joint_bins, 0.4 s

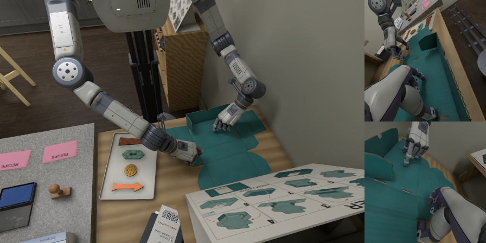R joints 58 4 -90 49 99 -35 -50, 568 106 18, 2 8 -100, 21 97 8, 26, tips 16 19 107, 16 75 108, 7 44 74, -10 40 66, -22 39 59. L joints 4 29 0 88 64 -80 -73, 451 303 17, 1 0 -100, -35 94 0, 52, tips 15 0 125, 16 -92 126, 6 -44 69, -9 -40 61, -21 -39 55. Torso joints 886. Base. Camera 899 -7 747, -57 15 -81, 23 97 2

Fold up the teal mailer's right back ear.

127 126 130 123 129 127 124 68 128 128 128 128 128 128 128 128 128 128 128 128 128 128 128 128 128 128 128 128 128 128 144 128 131 128 128 126 128 128 128 129 128 127 130 128 128 129 128 128 128 128
